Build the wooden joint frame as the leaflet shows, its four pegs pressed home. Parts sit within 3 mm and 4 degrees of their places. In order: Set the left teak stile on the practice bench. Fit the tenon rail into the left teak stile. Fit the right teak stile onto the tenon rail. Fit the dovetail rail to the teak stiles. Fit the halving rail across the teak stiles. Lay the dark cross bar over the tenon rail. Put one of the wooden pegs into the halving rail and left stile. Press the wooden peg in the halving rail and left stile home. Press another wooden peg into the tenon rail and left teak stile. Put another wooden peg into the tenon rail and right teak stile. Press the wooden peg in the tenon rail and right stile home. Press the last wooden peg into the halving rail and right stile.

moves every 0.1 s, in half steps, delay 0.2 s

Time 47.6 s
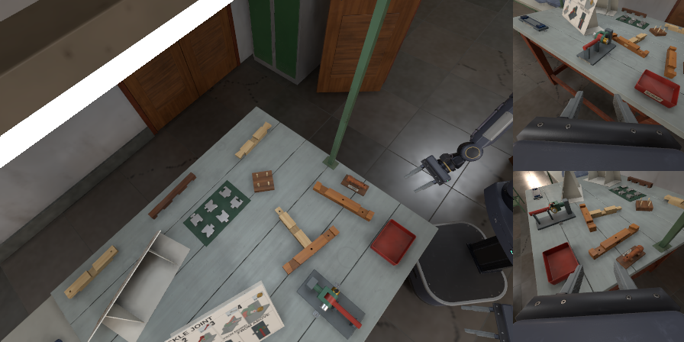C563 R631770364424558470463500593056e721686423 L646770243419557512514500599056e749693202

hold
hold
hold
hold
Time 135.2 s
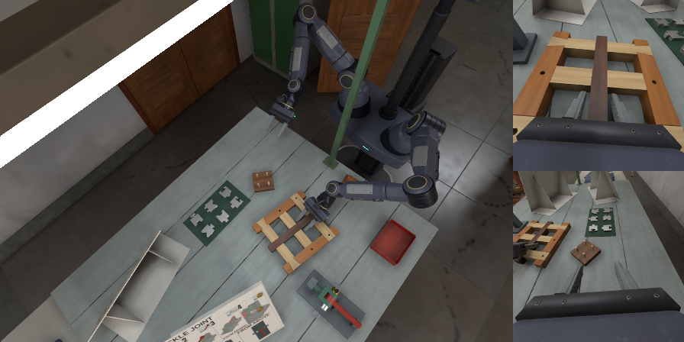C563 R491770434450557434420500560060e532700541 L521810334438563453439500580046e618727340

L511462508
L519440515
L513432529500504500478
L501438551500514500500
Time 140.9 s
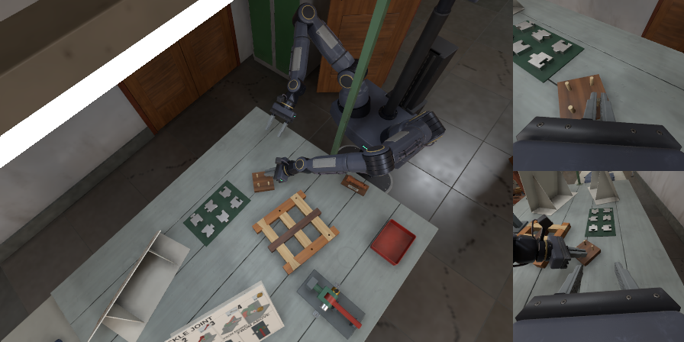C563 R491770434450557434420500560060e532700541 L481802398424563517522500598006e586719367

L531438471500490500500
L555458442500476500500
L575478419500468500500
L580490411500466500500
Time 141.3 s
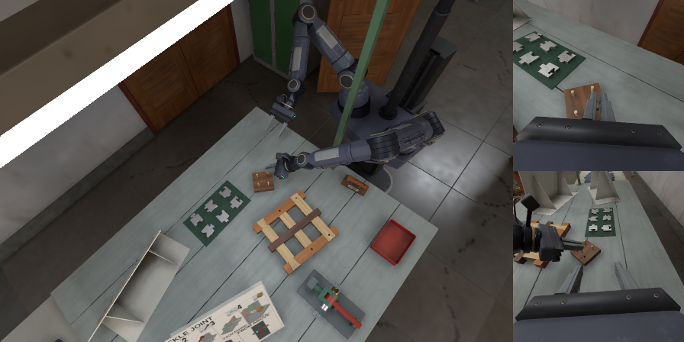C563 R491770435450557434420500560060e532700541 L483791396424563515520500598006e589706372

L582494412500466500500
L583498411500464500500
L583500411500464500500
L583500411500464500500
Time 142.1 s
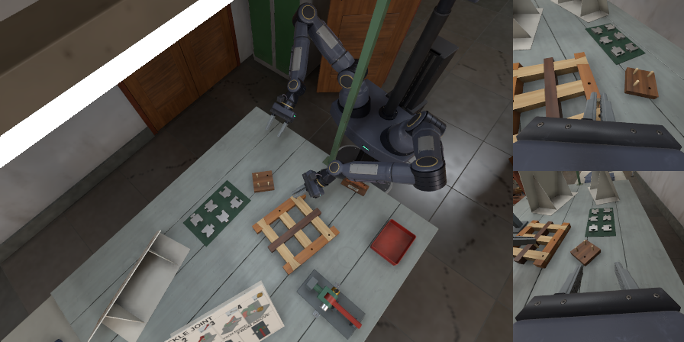C563 R491770434451557434420500560060e532700542 L516788360426563477471500596006e619708347

L586498411500464500500
L586500413500464500500
L585500415500466500500
L579502418500466500500
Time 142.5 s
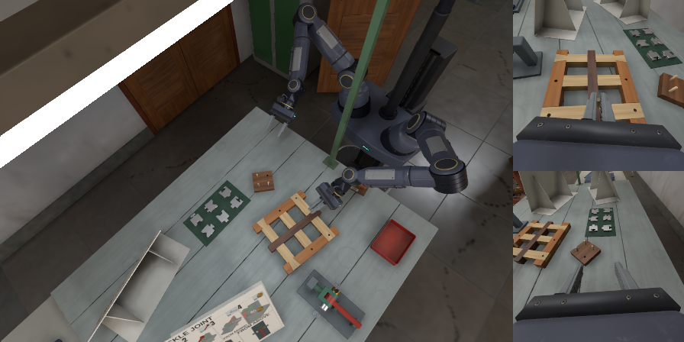C563 R491770434451557434420500560060e532700541 L533788341434563459447500585006e632705344

L564514431499472499500
L539526451499482499500
L515530473500492500500
L503526489
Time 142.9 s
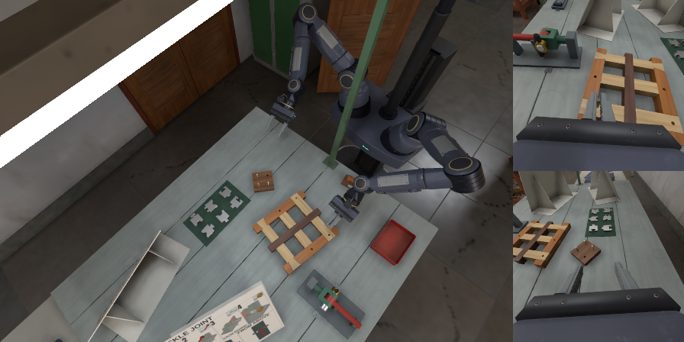C563 R491770434450557434420500560060e532700541 L549789325445563445429500571006e641704343

L500516497
L500504500
hold
hold
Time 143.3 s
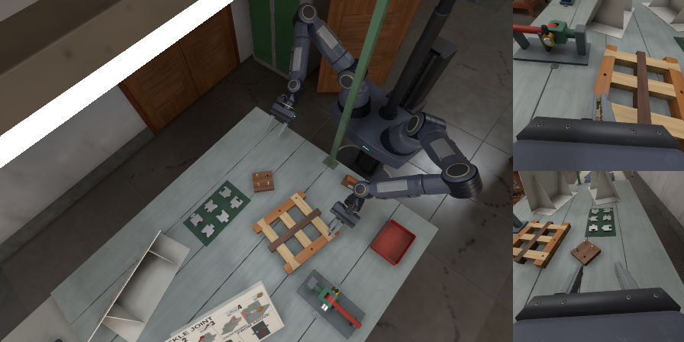C563 R491770434450557435420500560060e532700541 L550794321447563443427500568006e641708341

hold
hold
L500498503
hold
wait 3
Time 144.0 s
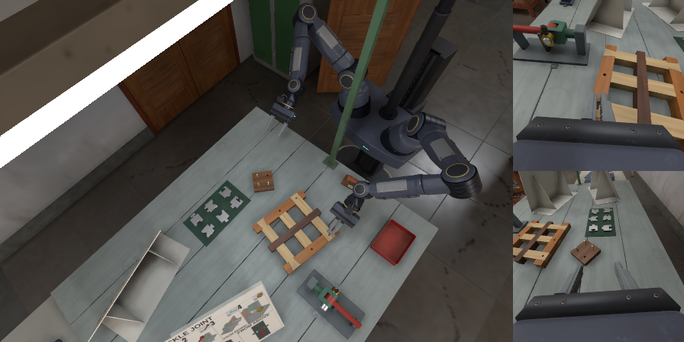C563 R491770434450557434420500560060e532700541 L550794321447563443427500568006e640708341

hold
hold
L501506499
L500512497499500501500
L501510499
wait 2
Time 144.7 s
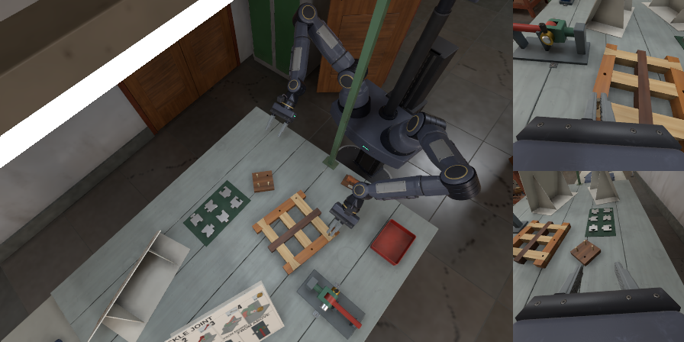C563 R491770434450557434420500560060e532700541 L550796321447562443427500568006e640710340

hold
L501502501
L501506501
L501510501
L500510500
hold
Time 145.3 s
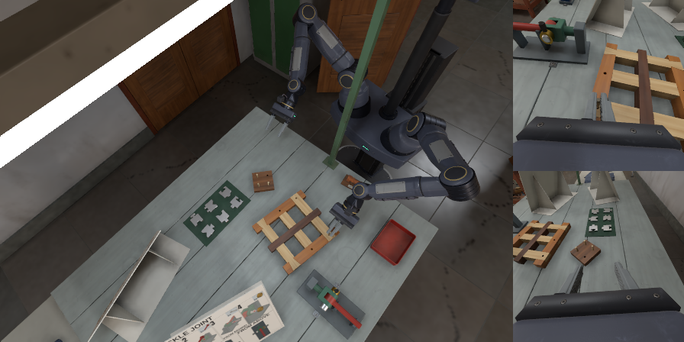C563 R491770434450557434420500560060e532700541 L550797321447562443427500568006e640711340

hold
hold
L503506500
L501516501
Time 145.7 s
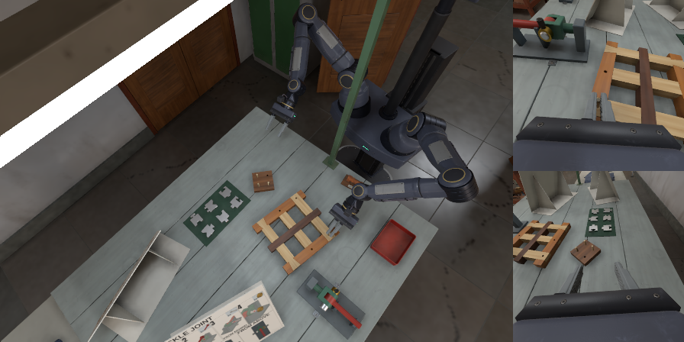C563 R491770434450557434420500560060e532700541 L550798321447562443427500568006e640712339

L501522501
L501520501
hold
hold
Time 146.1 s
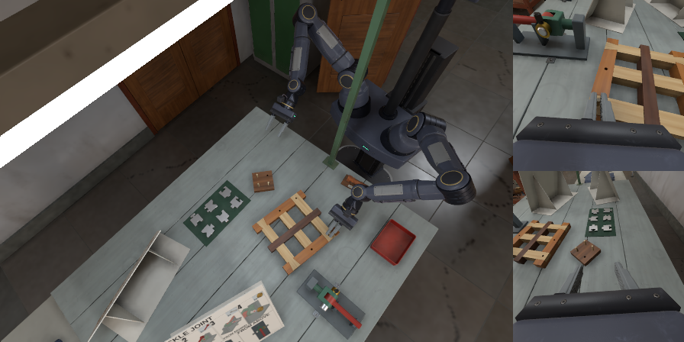C563 R491770434450557434420500560060e532700541 L549801321446562443427500568007e639715338

hold
L503504500501500499510
hold
hold
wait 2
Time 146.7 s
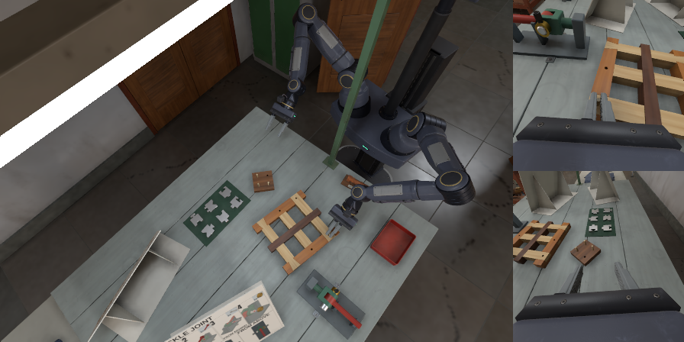C563 R491770434450557434420500560060e532700541 L550802321447562443427500568009e639715338

L501498501
L501492501
L503482503
L503472503
L503470503
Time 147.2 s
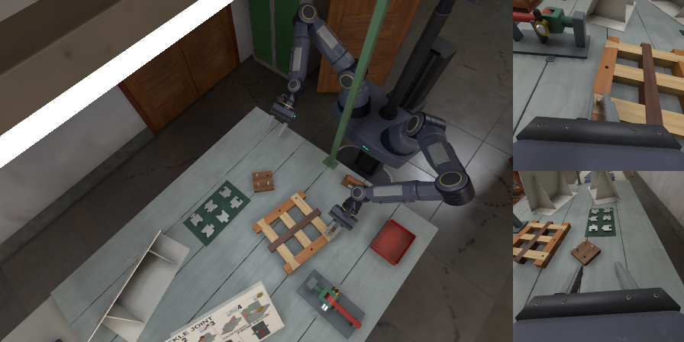C563 R491770434450557435420500560060e532700541 L550802321447563443427500568017e639715338

L503474503
hold
hold
hold
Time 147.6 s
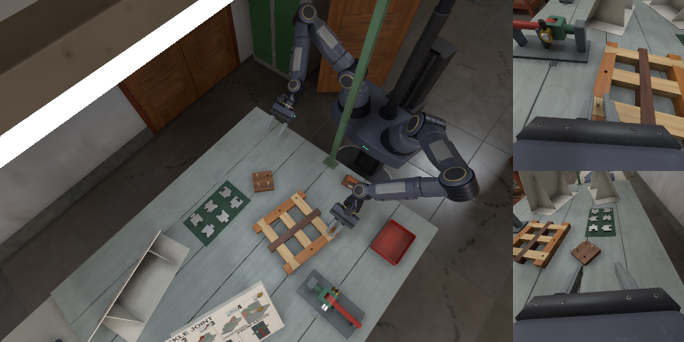C563 R491770434450557434420500560060e532700541 L550797321447562443427500568017e640711340

L501500501500500500483
hold
hold
hold
hold
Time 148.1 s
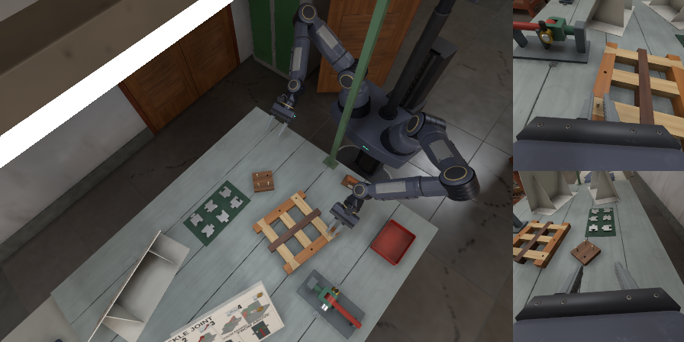C563 R491770434450557434420500560060e532700541 L550797321447563443427500568011e640710340

hold
L501500501
L503506500
L501514499
L501520499
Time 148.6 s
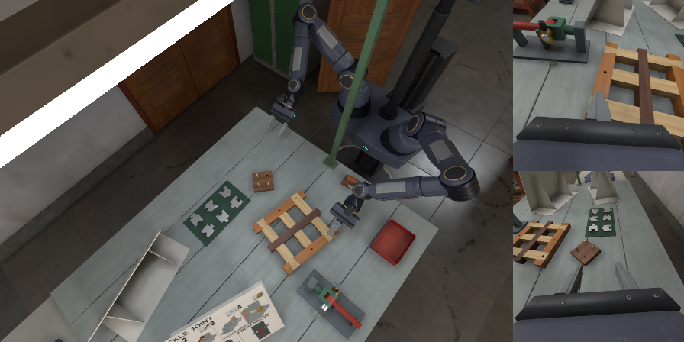C563 R491770434450557434420500560060e532700541 L550797321447563443427500568000e640710340

L501520501
L503522503
L504522501
hold
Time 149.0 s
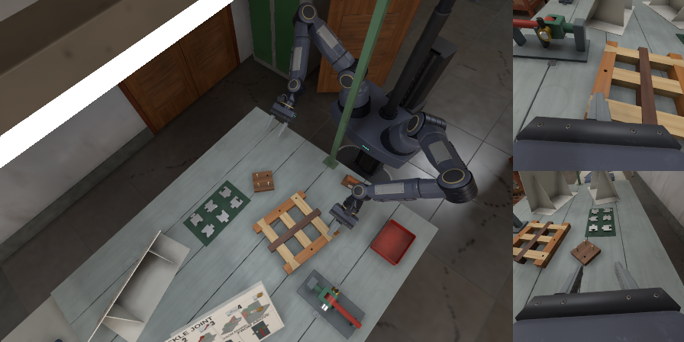C563 R491770435450557434420500560060e532700541 L550800321446562442427500568000e639713339

hold
hold
L504502501
L504488501
L497458506501500499500
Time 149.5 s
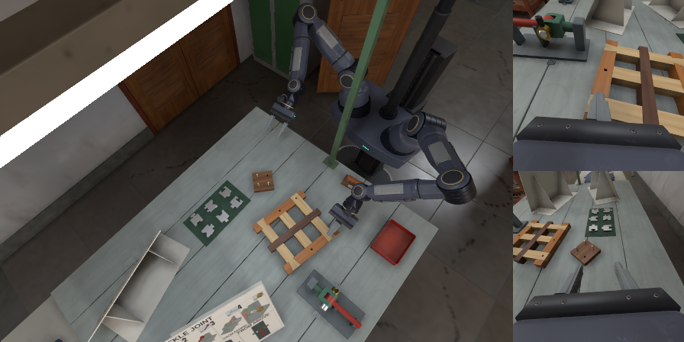C563 R491770435450557434420500560060e531700541 L550800321446561442427500568000e639714338

L486432514500504500524
L463438539500512500500
L439466558500518500500
L421484571500522500500
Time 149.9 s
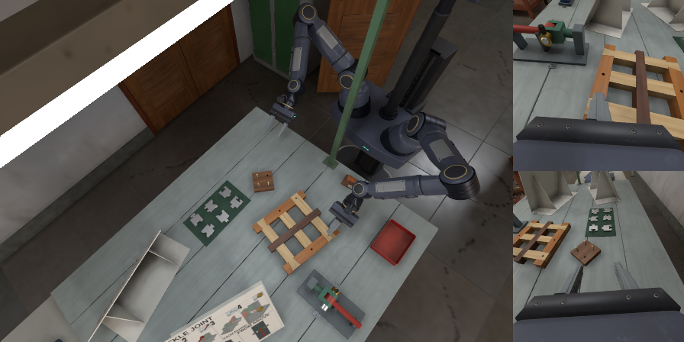C563 R491770434450557434420500560060e532700541 L548793322446562443428500569000e640707341

L418494577500524500500
L421498577500524500500e442522505
L418500579500524500500
L421500574500524500500
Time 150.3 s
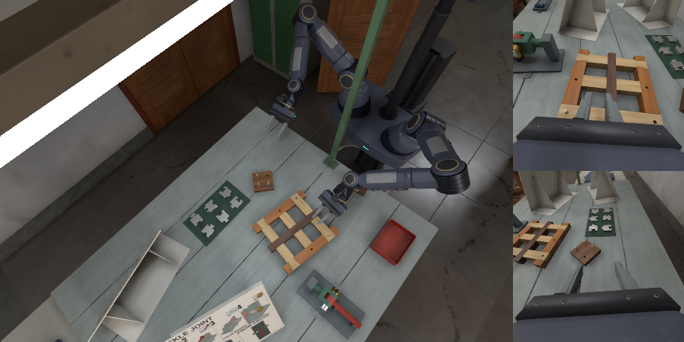C563 R491770434450557435420500560060e532700541 L534789335439562451438500579024e630706344

L419500575500524500500
L421500577500524500500
L420498578500524500500
L421498577501524501500
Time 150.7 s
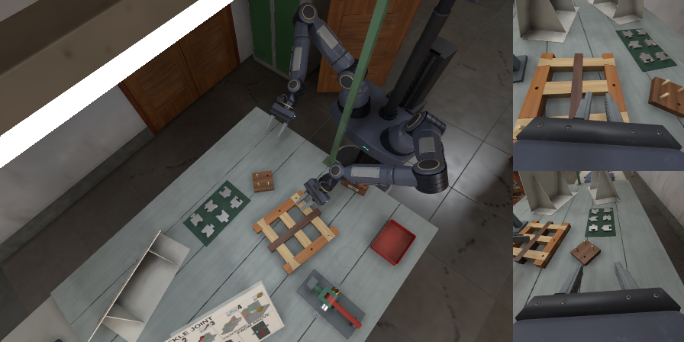C563 R491770434450557435420500560060e532700541 L517789351432563463452500588024e618710346

L421498577501524501500
L422500575500524500500
L424498577500524500500
L431498569500522500500
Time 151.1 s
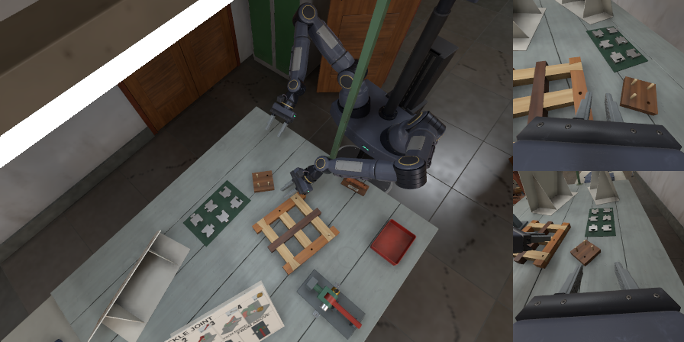C563 R491770434450557435420500560060e532700541 L500789367426563475468500595024e605713352

L438498562500520503500
L454498545500514503500
L474498527500510500500
L492498511
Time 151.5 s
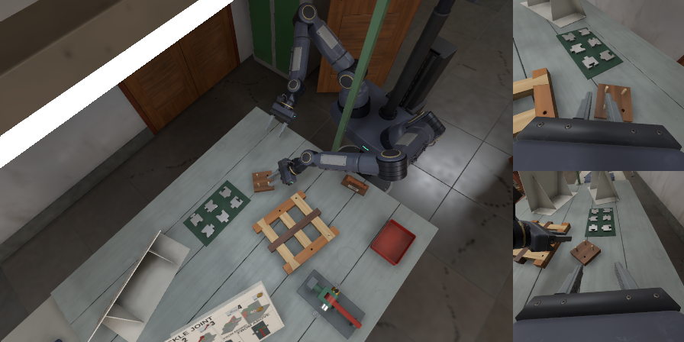C563 R491770435450557435420500560060e532700541 L485789382423563487483500599024e593716360

L499498504
hold
hold
hold
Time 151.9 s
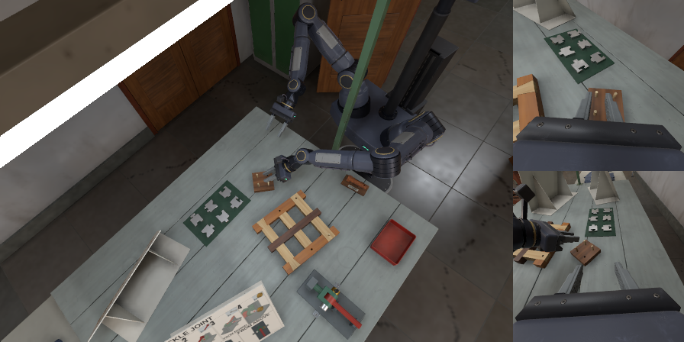C563 R491770435450557434420500560060e532700541 L481789386423563490488500599024e590717363

hold
hold
L506498497
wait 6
L496504499
L484514496
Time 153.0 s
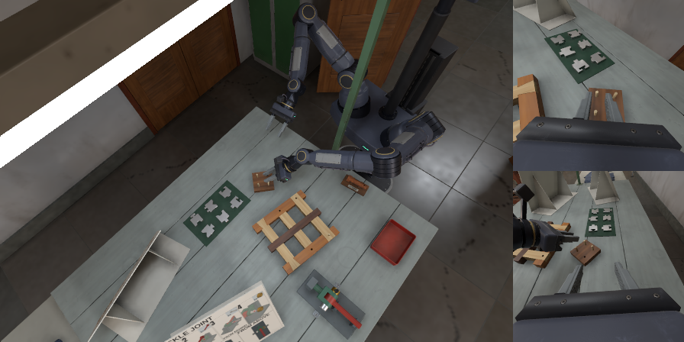C563 R491770435450557434420500560060e532700541 L481789385423563490488500599024e591717363

L470528494
L459538491
L463542492
L476542493
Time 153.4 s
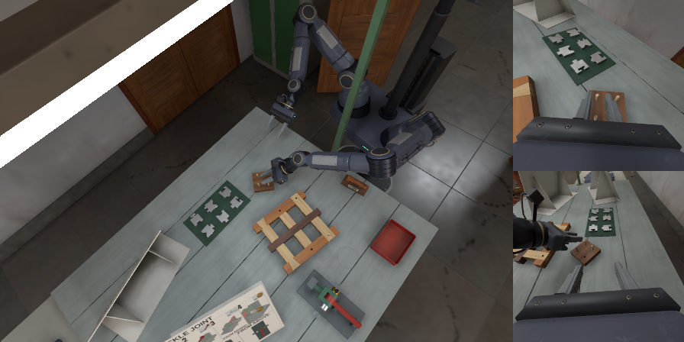C563 R491770435450557434420500560060e532700541 L476793384423563490488500599024e588720364

L489532497
L496522499
L499512499
hold
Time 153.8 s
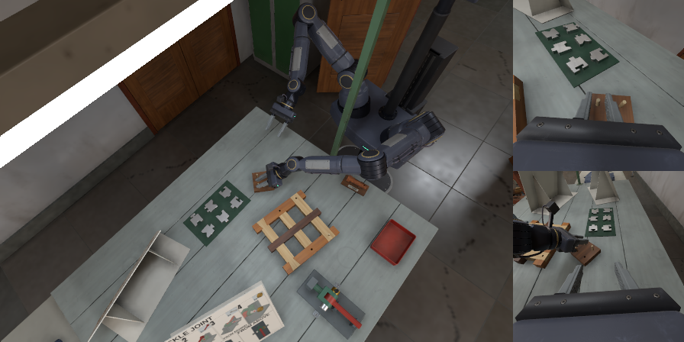C563 R491770435450557434420500560060e532700541 L471802384423563490488500599024e583728367

hold
L504498501501500501476
hold
hold
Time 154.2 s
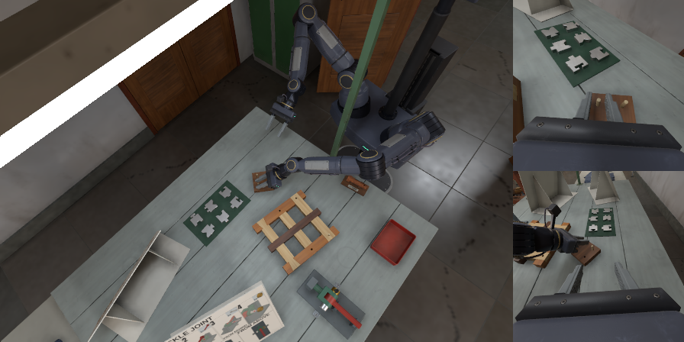C563 R491770435450557434420500560060e532700541 L471803383423563490488500599024e582729368

hold
hold
hold
hold
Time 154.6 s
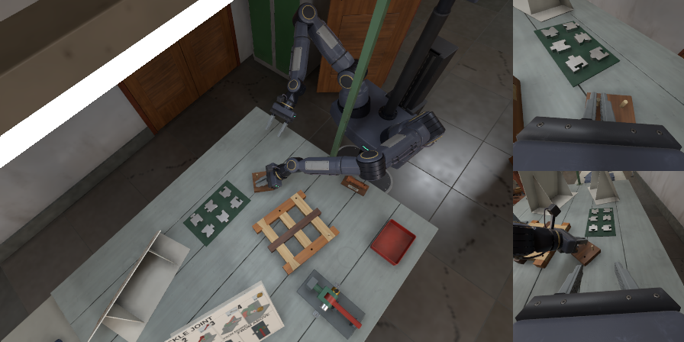C563 R491770435450557434420500560060e532700541 L471803383423563491488500599007e582729367

hold
L503486500
L503470500
L503450500
L507438496500498500500
L525438471500492500500
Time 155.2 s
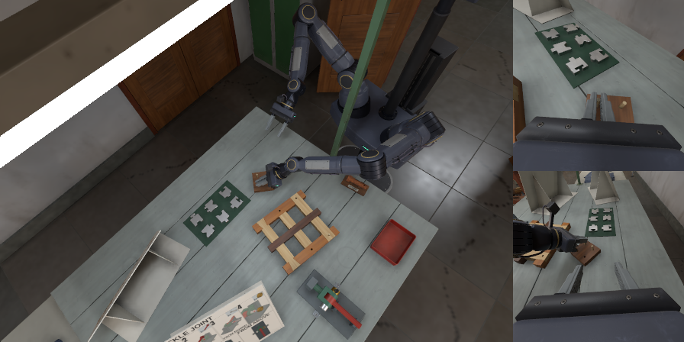C563 R491770435450557434420500560060e532700541 L471800383423563491488500599007e583727367

L546450444500486500500
L562472421500480500500e551468458
L572490414500476500500e553480454
L576500409500476500500
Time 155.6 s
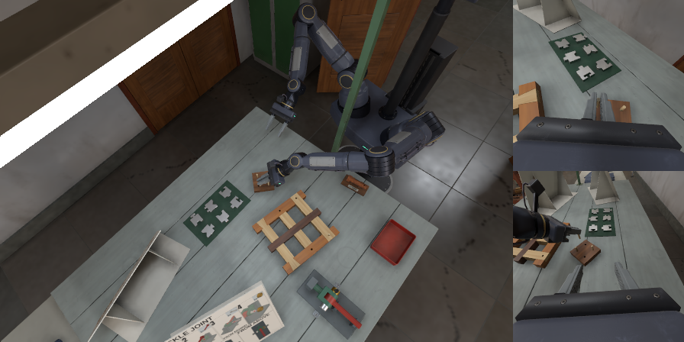C563 R491770435451557434420500560060e532700541 L475789378423563486483500598007e588718365

L575500408500476500500
L576498407500476500500
L573498412500476500500
L576498409499476499500
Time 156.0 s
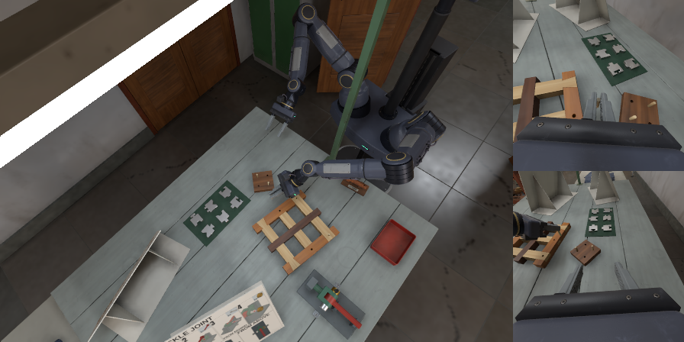C563 R491770435451557434420500560060e532700542 L490788359426563474466500594007e600714355

L576500409499476499500
L575500411500476500500
L576500407500476500500
L575498408500476500500
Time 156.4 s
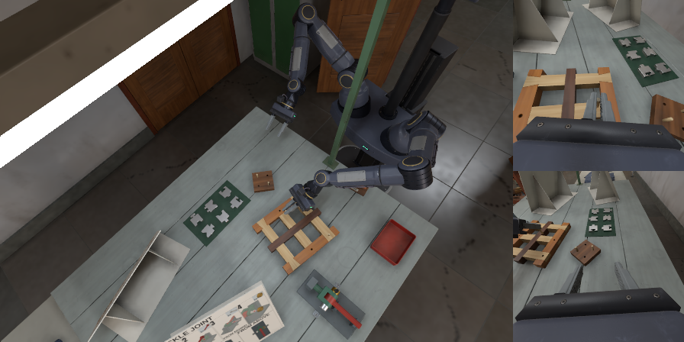C563 R491770434451557434420500560060e532700542 L504787341432563462451500587007e611711349

L576498409500476500500
L577498411500476500500
L572502417500476500500
L551514432500482500500
